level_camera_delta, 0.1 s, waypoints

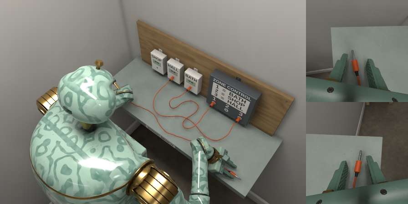R 266 1153 445, 70 66 -27, -37 1 -93, 40. L -291 1150 939, -36 64 67, 88 0 47, 40. Base. Camera 2052, -6 80 59, 100 8 0

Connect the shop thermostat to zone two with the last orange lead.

R502518502500499500500 L503520501500501499500 B500500500
